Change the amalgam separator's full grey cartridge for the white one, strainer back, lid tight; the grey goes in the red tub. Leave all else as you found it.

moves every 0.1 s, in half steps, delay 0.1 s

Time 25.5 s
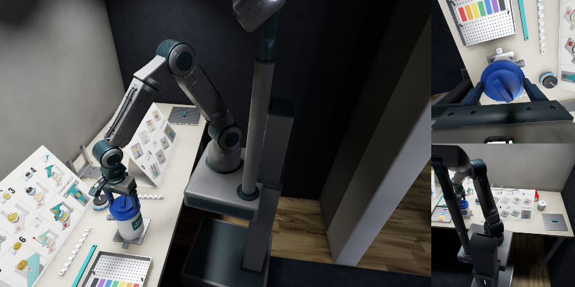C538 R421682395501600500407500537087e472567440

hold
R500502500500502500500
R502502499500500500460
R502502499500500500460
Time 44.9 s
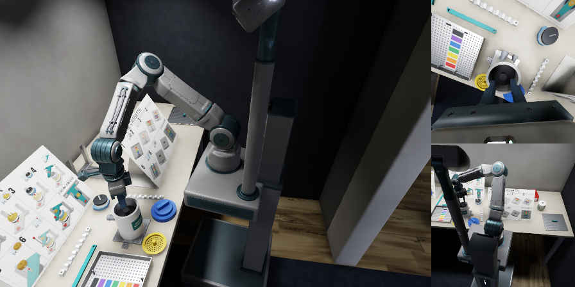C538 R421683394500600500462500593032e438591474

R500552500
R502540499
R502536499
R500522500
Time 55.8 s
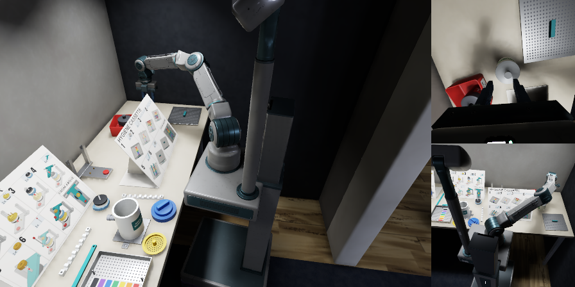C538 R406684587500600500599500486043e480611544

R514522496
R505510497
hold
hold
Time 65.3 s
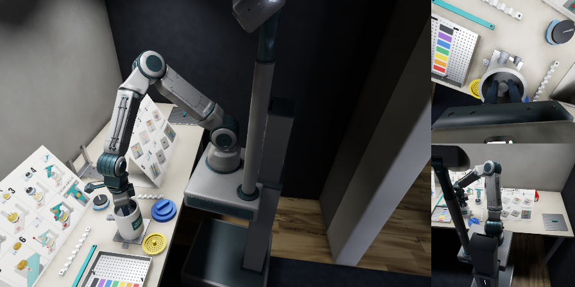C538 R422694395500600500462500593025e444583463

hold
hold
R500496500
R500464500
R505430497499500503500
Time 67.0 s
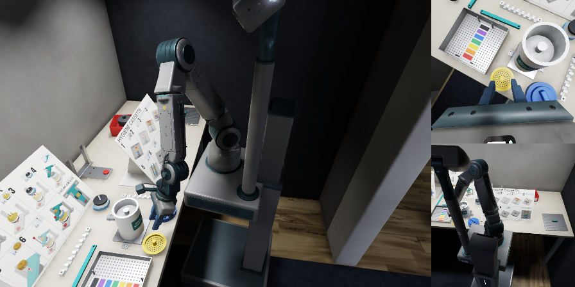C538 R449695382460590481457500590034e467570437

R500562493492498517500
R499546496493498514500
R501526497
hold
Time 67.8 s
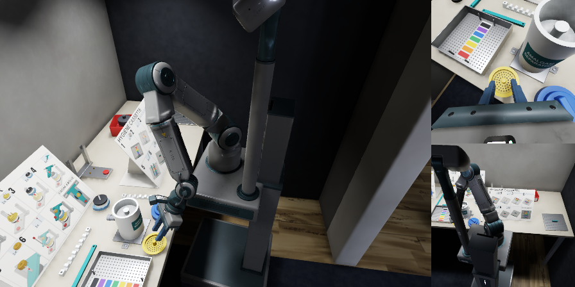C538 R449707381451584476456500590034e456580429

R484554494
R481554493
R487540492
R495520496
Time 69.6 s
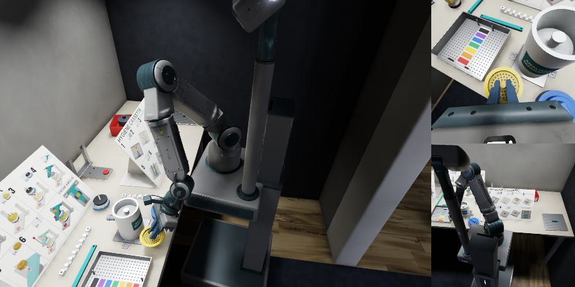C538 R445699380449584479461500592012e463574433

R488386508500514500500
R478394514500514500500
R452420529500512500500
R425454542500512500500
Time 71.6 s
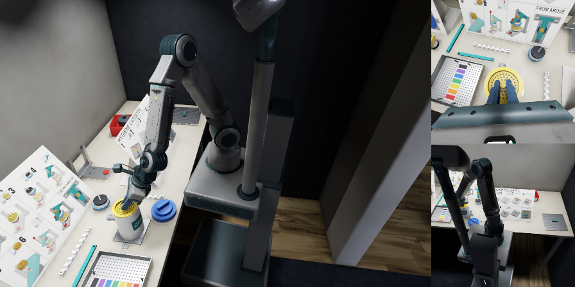C538 R421685394446583489481500598013e473564448

hold
R502504499500500500518
hold
hold
hold
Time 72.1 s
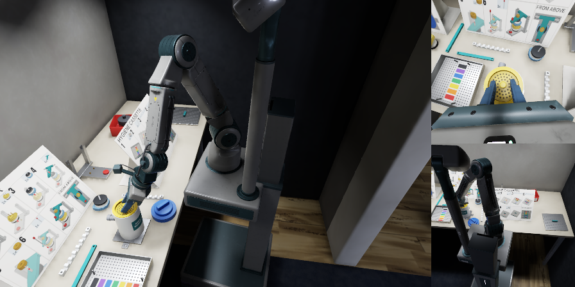C538 R421685394446583489481500598030e472565447

R500498500
R506476501
R512456504501500497510
R528458520502502489500
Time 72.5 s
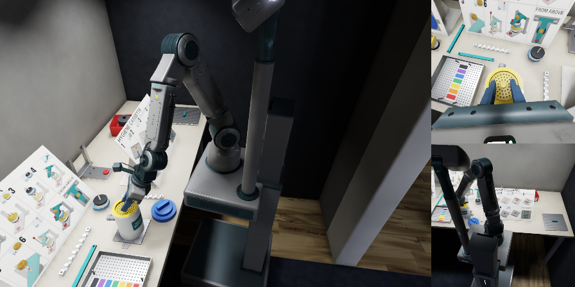C538 R422680395446584489481500598032e478562449

R541474538504502481520
R553490549504504476500
R560500552504504473512
R565516553505504471500
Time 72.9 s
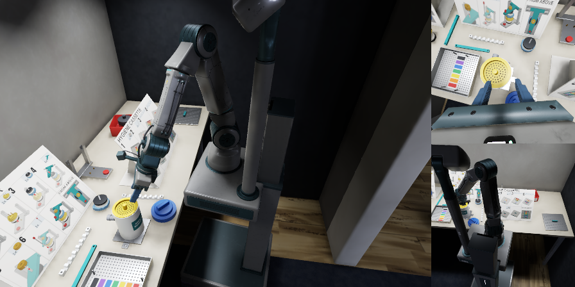C538 R432676404460591493483501599064e491557455

R567532552506504470514
R563554549505504468500
R556572542507504467512
R540584531505504468500
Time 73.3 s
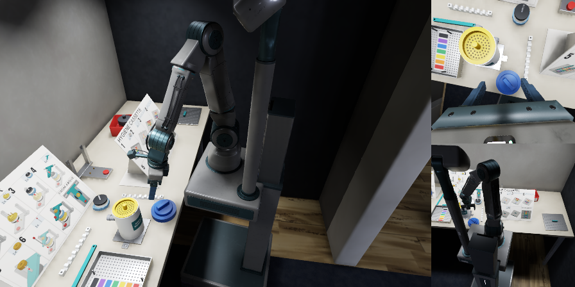C538 R444683413477597496486501599089e492557457

R525588517504504469507
R514576507505504475500
R508556502505502482500
R504530499
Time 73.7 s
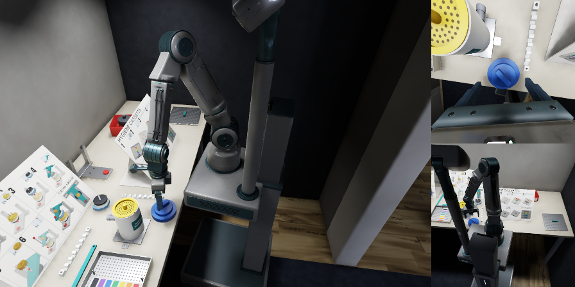C538 R449700417499600500488500599097e467566457

R503510501501500497500
hold
hold
R499516498500500500497
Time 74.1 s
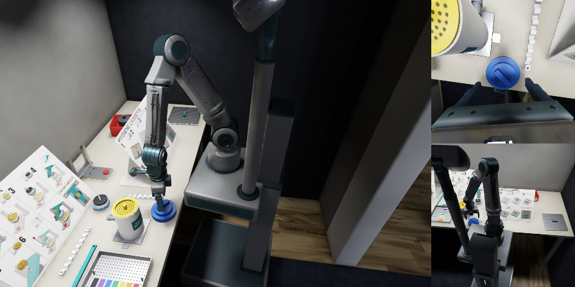C538 R449701417500600500488500599097e466567457

R499532498500500500494
R499542498
R499546498
R500546500498500501500
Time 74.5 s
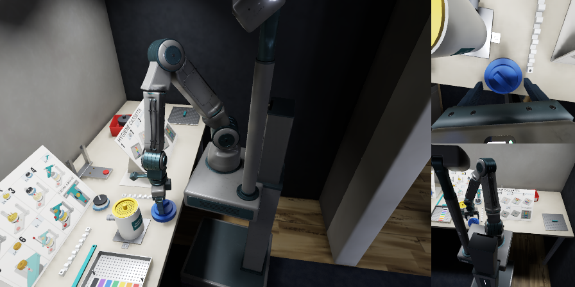C538 R449708417500600500488500599091e462569454

R500542500
R502528499
hold
hold
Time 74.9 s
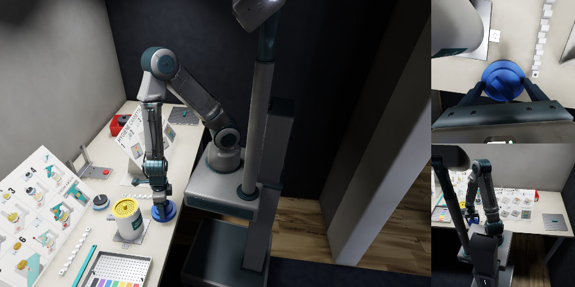C538 R449714417500600500488500599091e457574447

R501502502500500500460
R500502500500500500460
R500502500500500500460
R500502500500500500490
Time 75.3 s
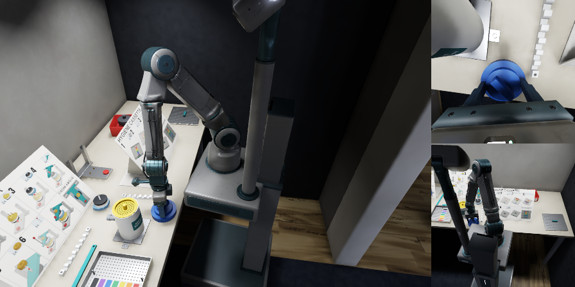C538 R449714417500600500488500599075e457574447

R502502499500500500490
R502502499500500500490
hold
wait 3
R500488500
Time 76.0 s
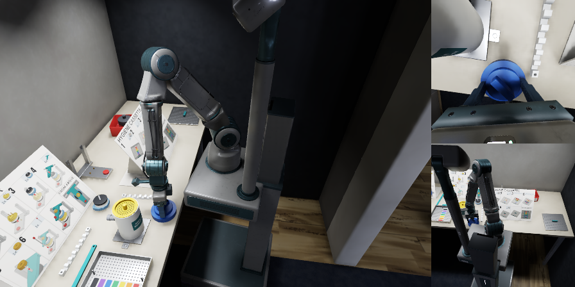C538 R449714417500600500488500599075e457574447

R500470500500498500500
R500442500500486500500
R502418499500472500500
R502402499500464500500
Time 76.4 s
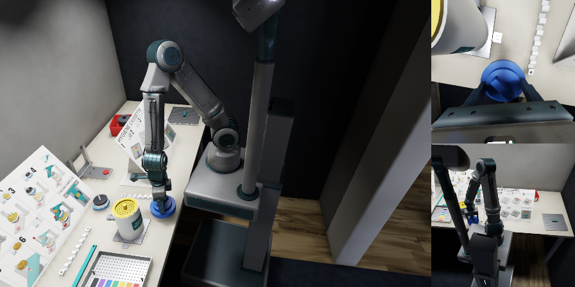C538 R449705417500600500482500598075e461570453

R498396497502462499500
R492396491502460499500
R485398484502458499500
R468408473500458500500
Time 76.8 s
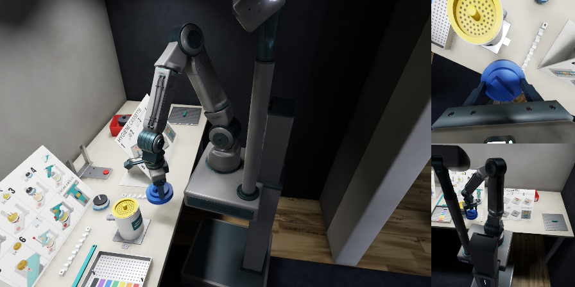C538 R447680415499600500452500588075e480560468

R452422460499460498500
R432452447499460498500
R420484435500460500500
R417510435500460500500
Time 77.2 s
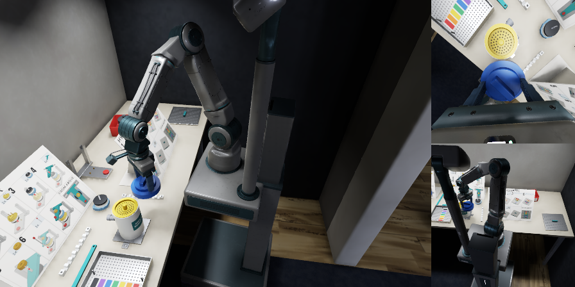C538 R434669406500600500429500570075e470565471

R425524439500464500500e383570493
R450536461501470502500e410562497
R476542482499478503500
R496530493
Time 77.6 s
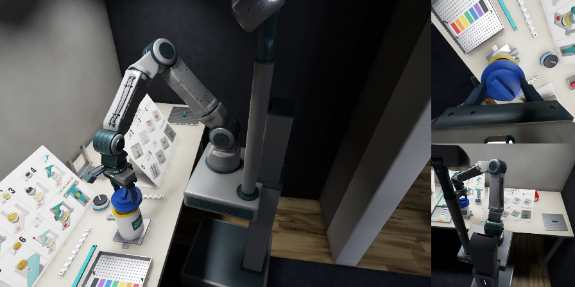C538 R423675397501600501416500554075e453575470

hold
R499502498500500500500
hold
hold
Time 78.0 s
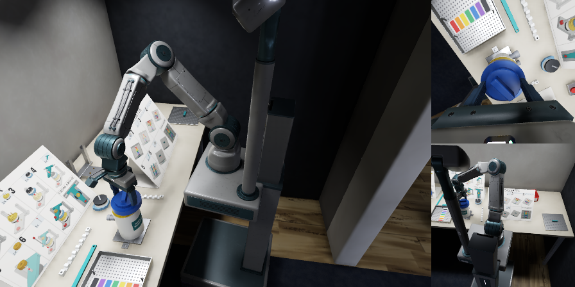C538 R423677397500600500414500551075e451577470

R497504492
R493506486
R493508486
R496508491
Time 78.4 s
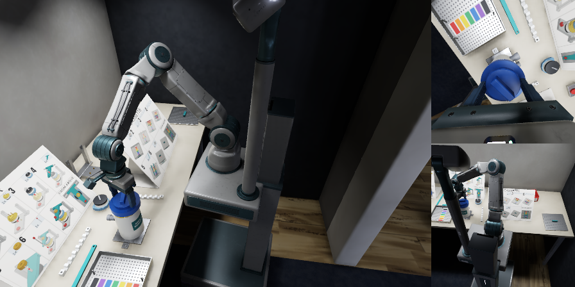C538 R422678395500600500414500551075e450578469

R499510496
R499512498
R500512500
R500510500
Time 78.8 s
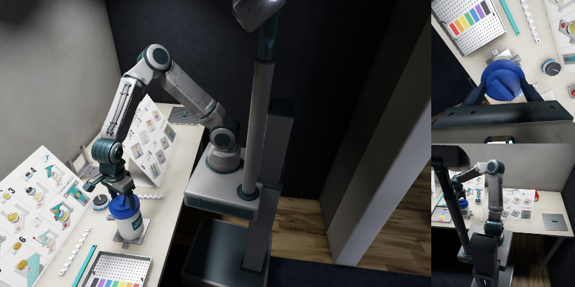C538 R422680394500600500414500551075e448579467

R500508500
hold
hold
R502504499500508500500
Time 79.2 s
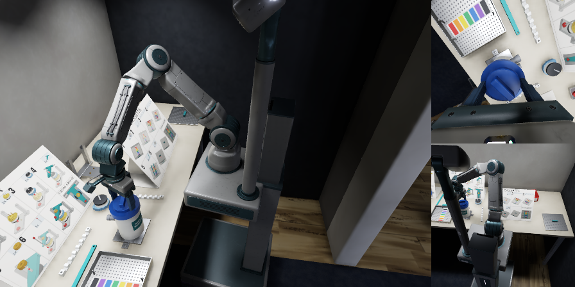C538 R422680395500600500414500551075e448580467

R502506499500518500500
R502506499500536500500
R502506499500556500500
R502506499500582500500
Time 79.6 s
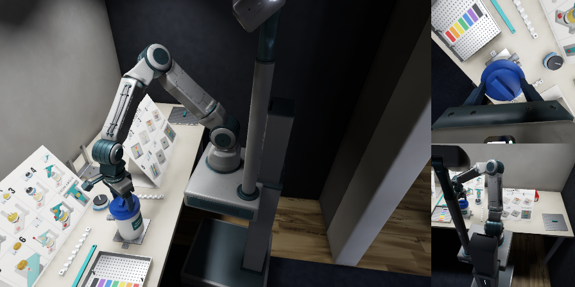C538 R422680395500600500429500571075e450578465

R502506499500602500500
R502506499500610500500
R502506499500612500500
R502506499500614500500
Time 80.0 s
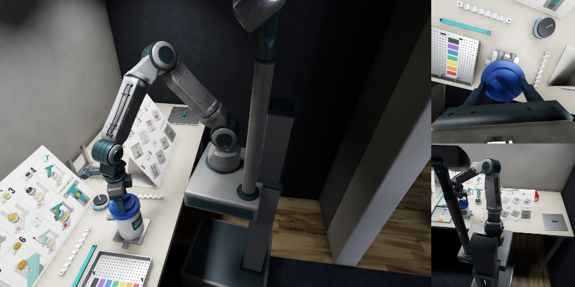C538 R421681395500600500497500600075e456573459

R501506497500614500500
R501506497498614501500
R501506497498614501500
R501506497498612501500
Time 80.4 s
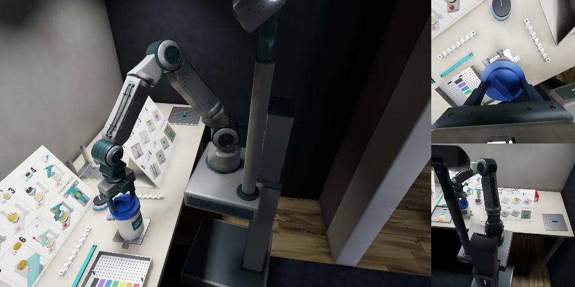C538 R422681395500600501563500578075e460571454

R501506497498612501500
R501506497498614501500
R499506496498614501500
R499506496498614501500
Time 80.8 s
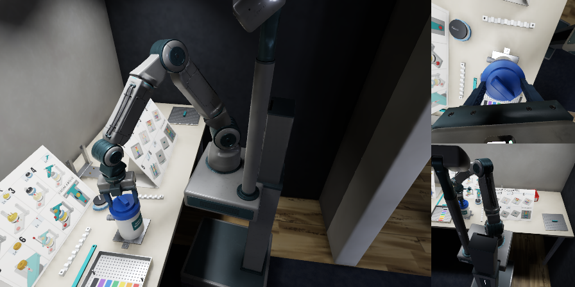C538 R422681395501600501600499498075e466568448

R499504496498612501500
R499504496498612501500
R499504496498614501500
R499504496498614501500
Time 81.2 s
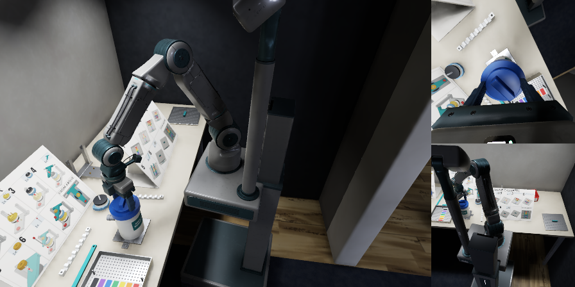C538 R422681395501600500575500434075e469567444

R498504497498612501500
R498504497500612500500
R498504497500614500500
R498504497498614501500
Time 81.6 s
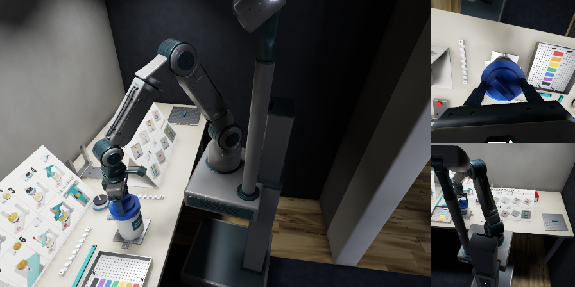C538 R422681395501600500504500400075e472567440

R499504498498614501500
R499504498498614501500
R499504498498612501500
R499504498498612501500
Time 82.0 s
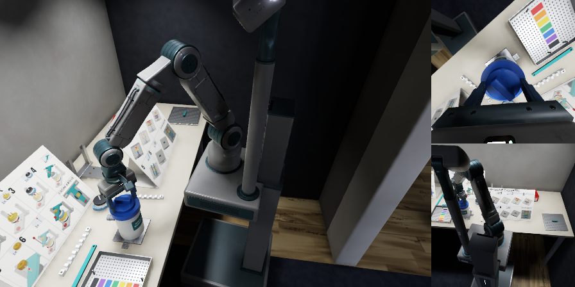C538 R422681395500600500429500429075e475566436

R499504498498612501500
R499504498498612501500
R500504500498612501500
R500504500500612500500
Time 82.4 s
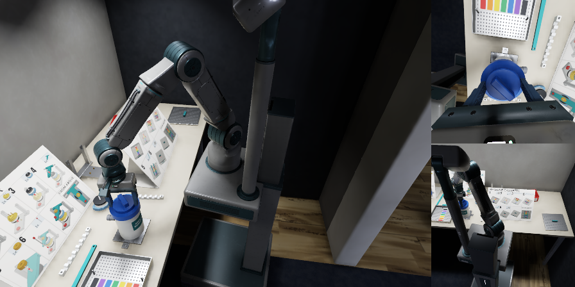C538 R422682395500600500401500512075e479567431

R500504500500608500500
R502504499500594500500
R502504499500576500500
R502504499500552500500e514504481
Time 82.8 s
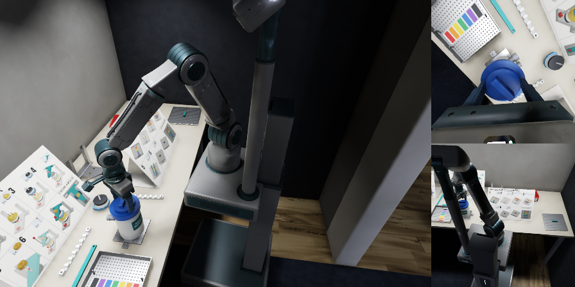C538 R421682395500600500427500568075e481567428

R502504499499532498512
R502504499499516498500e510502486
hold
hold
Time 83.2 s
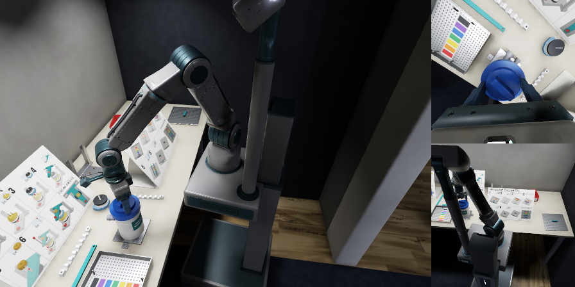C538 R421682395500600500443500582075e484568424

hold
hold
hold
hold
R500502500500476500500
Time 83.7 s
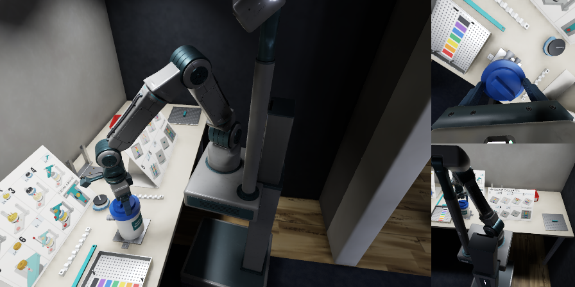C538 R422682395500600500442500582087e483568424

R500502500501450502500
R500502500501422502500
R502502499500402500500
R500502500500392500500
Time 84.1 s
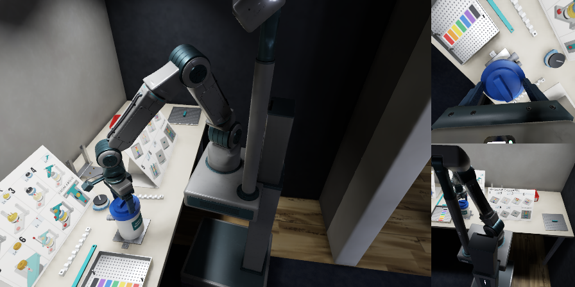C538 R422682395500600500414500551087e481567427

R499502498500390500500
R499502498500390500500
R499502498500390500500
R500502500501390502500
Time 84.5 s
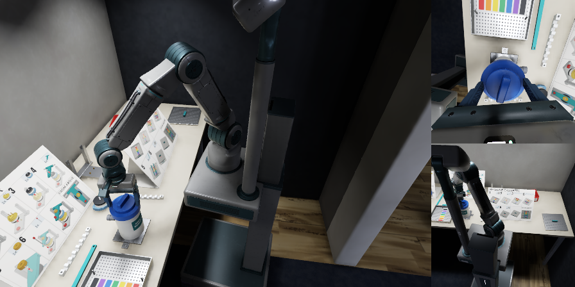C538 R422682395500600500403500475087e478567431

R500500500501390502500
R502502499500390500500
R500502500500390500500
R500502500500390500500
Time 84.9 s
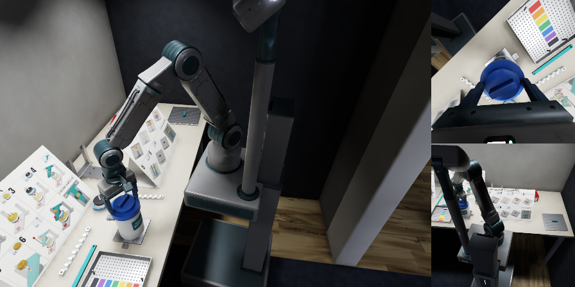C538 R422682395500600500450500413087e475566436

R500502500500390500500
R502502499500390500500
R500502500500390500500
R500502500501390502500
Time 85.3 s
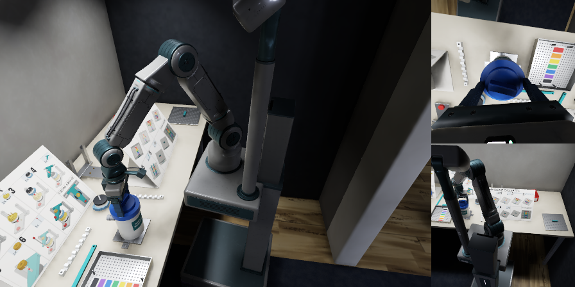C538 R422682395500600500518500402087e473567439

R500502500501390502500
R502502499502390499500
R502502499502390499500
R499504498500390500500
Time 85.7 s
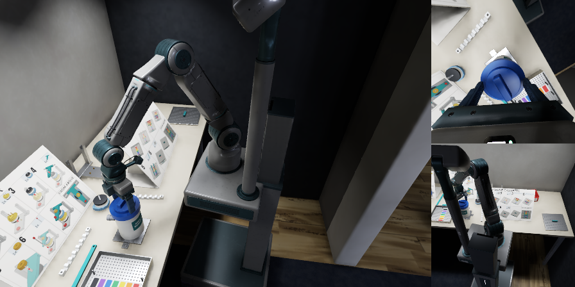C538 R422682395500600500588500452087e469567444

R500504500500390500500
R500502500501390502500
R500502500501390502500
R502502499500390500500
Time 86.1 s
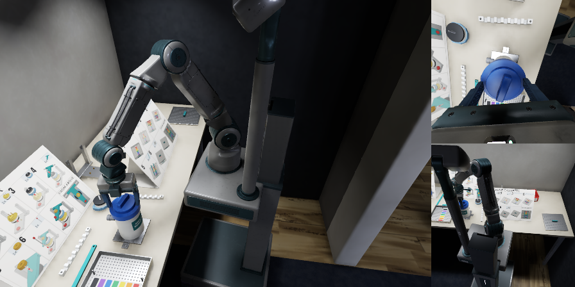C538 R421682395500600500598500520087e466568447

R501502497500390500500
R499502498500390500500
R500502500500390500500
R500504500500390500500
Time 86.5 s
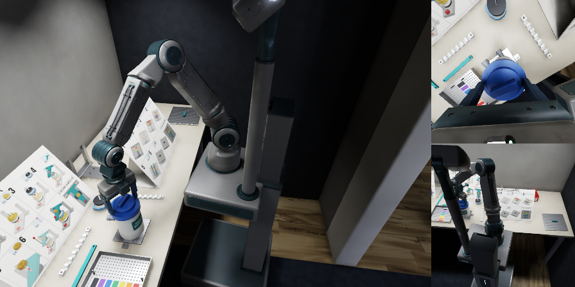C538 R422682394500600500545500589087e460571454

R500504500501390502500
R502502499501390502500
R502502499500392500500
R500502500502392499500
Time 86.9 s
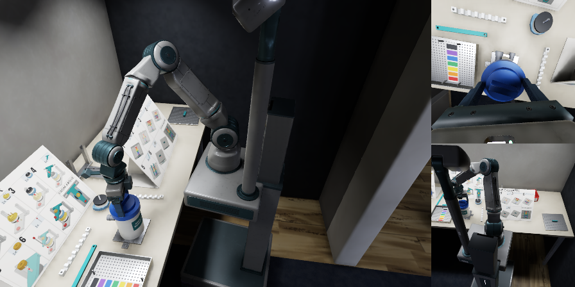C538 R421682394500600500477500597087e456573458

R499504498502394499500
R501502497500410500500
R502502499500434500500e469530532
R500502500500464500500
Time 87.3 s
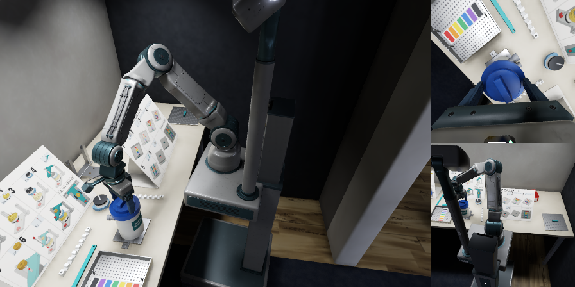C538 R421682394500600500415500552087e448580466

hold
hold
R503502498500500500460
R502502499500500500460
